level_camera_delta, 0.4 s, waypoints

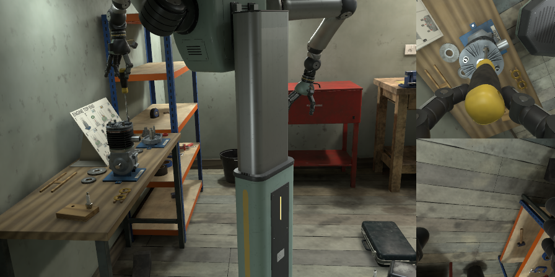R 419 394 1838, -23 96 13, -96 -21 -17, 117, tips 0 -68 145, 23 67 147, 0 67 147, -23 67 147. L -364 158 1618, 0 100 1, 76 1 -65, 27, tips 0 23 145, 23 -78 145, 0 -21 146, -23 -86 142. Base. Camera 596, -1 27 96, 100 5 0

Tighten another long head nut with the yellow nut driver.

R500500500500500500501t500499500i500499500m500500500r500499500 L500500500500491500503t500502500i500499499m500498500r500499499 B500500500
